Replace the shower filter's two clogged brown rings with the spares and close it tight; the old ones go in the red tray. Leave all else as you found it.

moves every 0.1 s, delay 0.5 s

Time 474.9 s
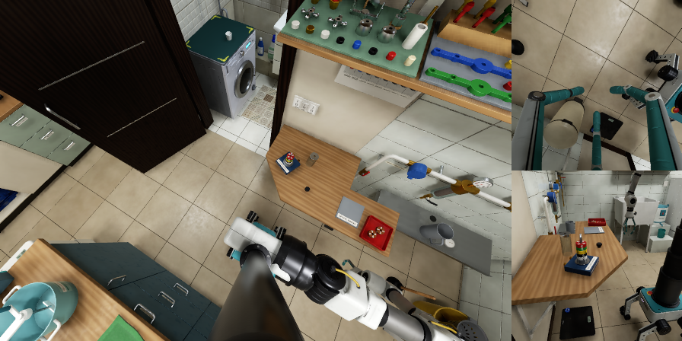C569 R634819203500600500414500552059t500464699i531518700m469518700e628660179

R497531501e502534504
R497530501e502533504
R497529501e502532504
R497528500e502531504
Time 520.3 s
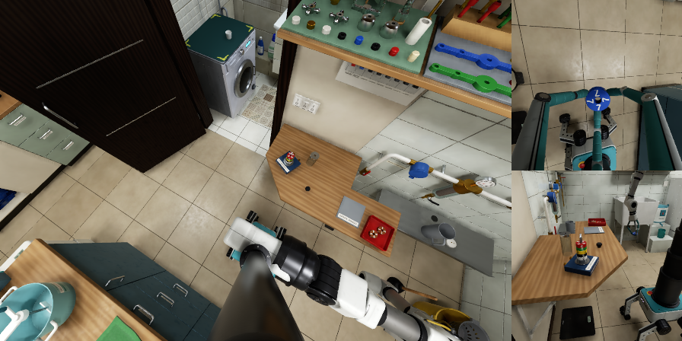C569 R626821186493597475413482454039t500476699i524514699m478514699e627664179

R477480550509500498500
R483472541
R488466533
R490463530
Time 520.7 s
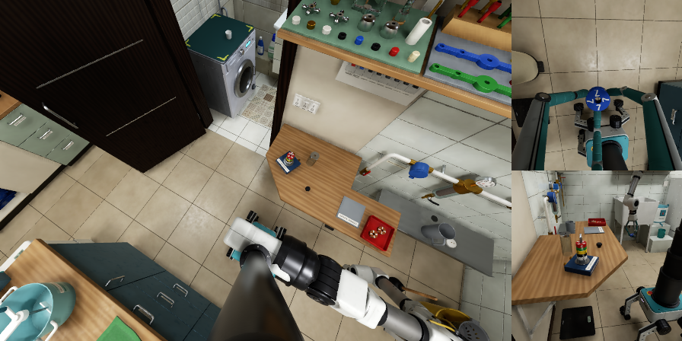C569 R619818204498599489412492452039t500476699i524514699m478514699e628663180

R491462529
R491460529
R492453527500499500500t501515496i471486489m524490492
R492446524500498500500t501515496
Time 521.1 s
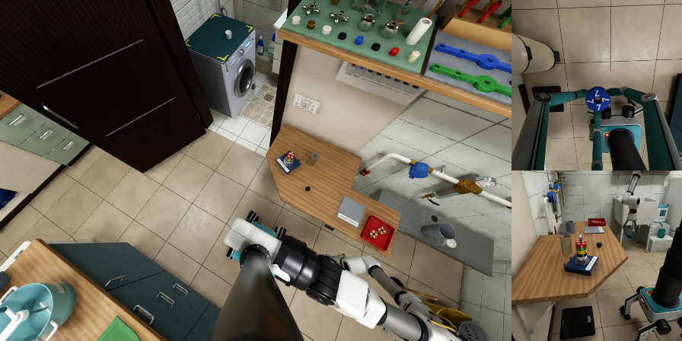C569 R612813221500600499412500452039t500476699i524514699m478514699e628663180

R492439523500497500500t501515496
R492438522500497500500t501515496
R491445526500495500500t501515496
R490455530500494500500t501515496
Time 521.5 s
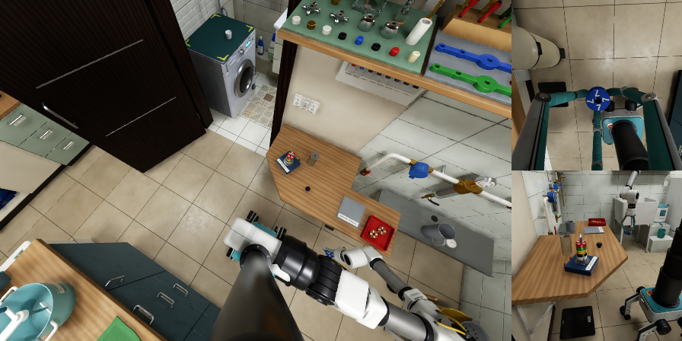C569 R609801231500600500412500452039t500476699i524514699m478514699e629657181

R489463534500492500500t501515496
R489466535500492500500t501515496
R489467536500491500500t501515496
R488468537500491501500t501515496m524491492
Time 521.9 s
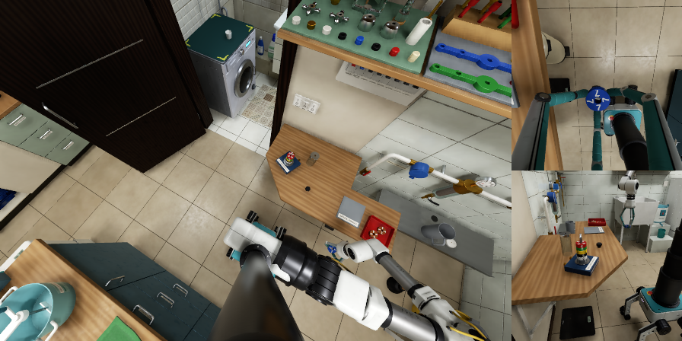C569 R608784239500600500414500450039t500476699i524514699m478514699e630646183

R488472541500490500500t501515496
R487476545500489500500t501515496
R486479549500488500500t501515496
R486480551500488500500t501515496e498580527
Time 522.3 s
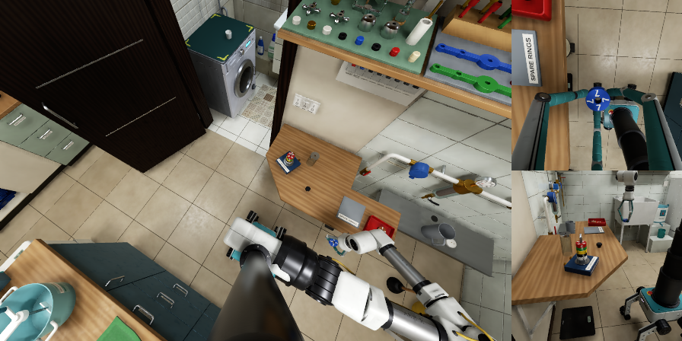C569 R605771248501600500418500443039t500476699i524514699m478514699e630644183

R486480551500487500500t501515496e496574538
R487481549500488499500t501515496e497560544
R489486536500491499500t501515496
Rt501515496
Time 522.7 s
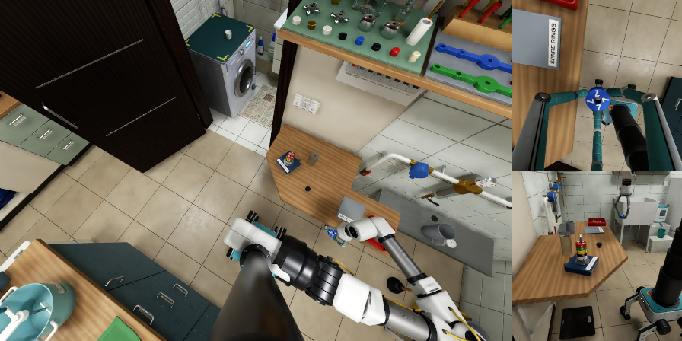C569 R602762261500600500424500435039t500476699i524514699m478514699e631658184

Rt501515496
Rt501515496
Rt501515496
Rt501515496
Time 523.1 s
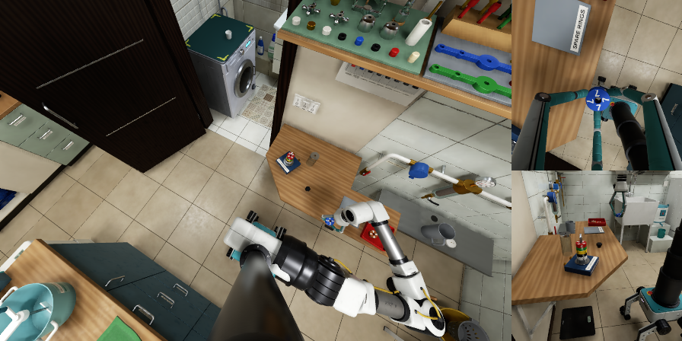C569 R598756276500600500433500425039t500476699i524514699m478514699e630684194

Rt501515496
Rt501515496
R498499500t501515496
R497499500t501515495
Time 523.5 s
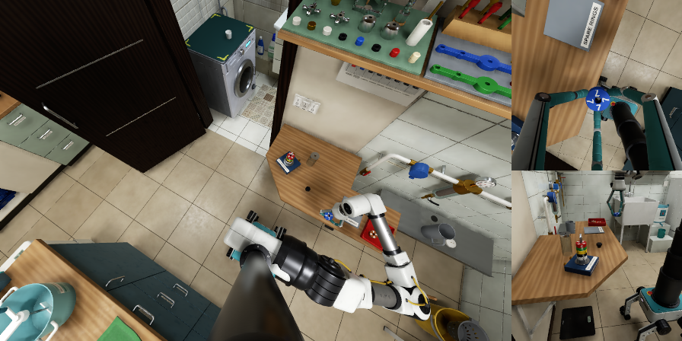C569 R597755281500600500437500423039t500476699i524514699m478514699e629690200

Rt501515495
Rt501515496i471485489m525491492
Rt501518495i462479484m529488490
Rt501522493i458477480m533486487
Rt501521494i463480484
R498494500500499500500t501520494i465481485m532487488
R498486501500498500500t501520494
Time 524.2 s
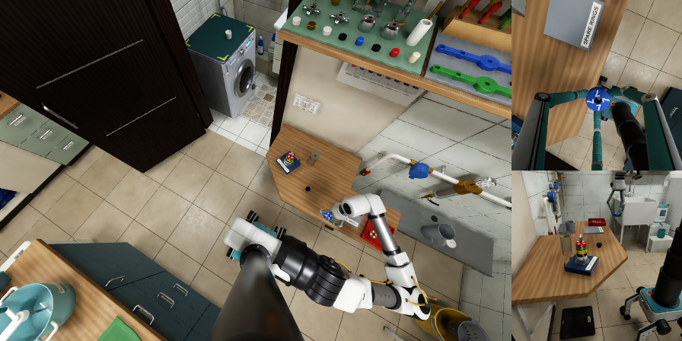C569 R597755281500600500437500423039t500476698i524515699m478514699e629690200

R494479510500495501500t501520494i466481485m531487488
R488476524500490501500t501519495i466481486m531487489
R480477541500485501500t501519495e502516553
R474480555500481500500t501520494e504510570
R470483563500478499500t501519494i466482486m530488489e506497579
R468486566500477499500t501518494m529488489e505487581
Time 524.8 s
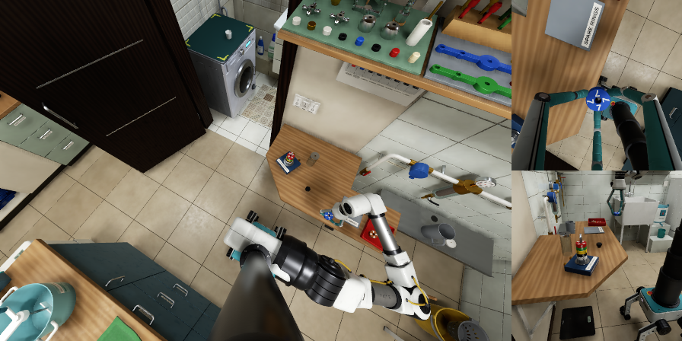C569 R596753282500600500438500422039t500476698i524514699m478514699e629690200

R468489566500477499500t501518495e502478579
R468490567501477500500t501520494i464481484m531487488e498474575
R468492567501477500500t501522493i460478481m534486487e491479572
R468493567501477500500t501521493i462480483m533486487e486480569
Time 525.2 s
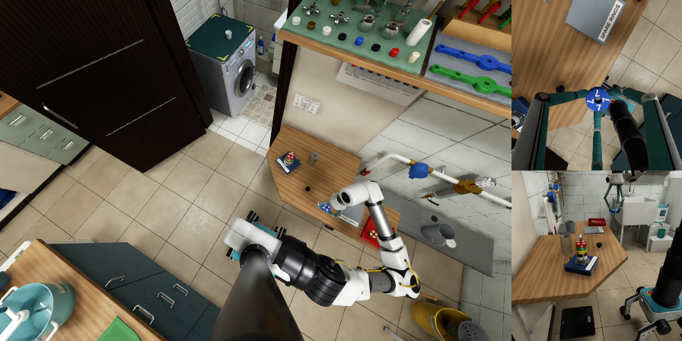C569 R591746294499600500451500413039t500476698i524514699m478514699e630694215

R468494567501476500500t501521494i463480484e481481567
R468495567501477500500t501521494e476484564
R468496567501477500500t501521494m534486487
R468498567501477500500t501521494m533486487
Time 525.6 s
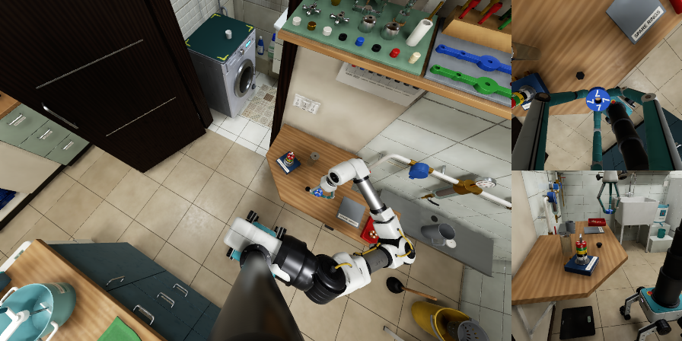C569 R581743315500600499474499403039t500476698i523515699m478514699e630690241

R468499567501477500500t501520494i464480484m533486488
R467501567501477500500t501520494m532487488
R468503567501477500500t501520494i464480485
R468506565501477500500t501520494
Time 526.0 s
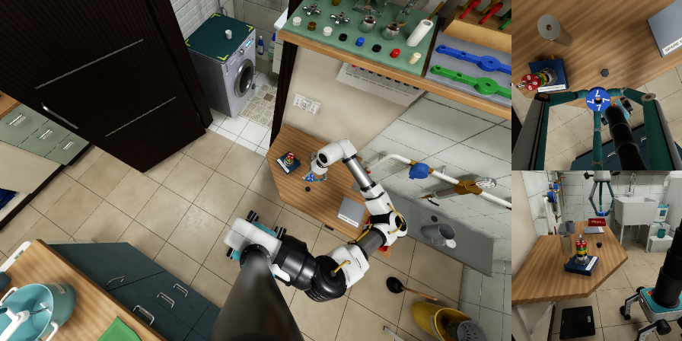C569 R572742336500600499499499400039t500477698i523515699m478514699e625684263

R472509558502479499500t501520494i464480484m532486488
R478512545502483499500t501520494
R485512529502488499500t501520494
R492508515501493500500t501520494i463480484
